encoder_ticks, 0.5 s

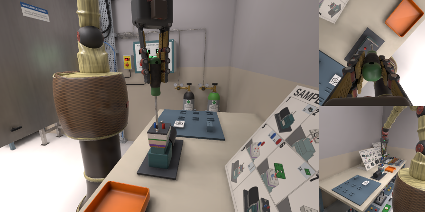R joints 52 15 32 82 0 51 9, 400 -479 298, 0 0 -100, -88 -48 0, 30. Torso joints 412. Camera 426 -908 336, -4 96 -28, 100 3 -3
2645,2215,2412,2976,2049,2629,2151,30,412

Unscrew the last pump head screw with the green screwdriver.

2650,2223,2409,2972,2051,2639,1396,0,412
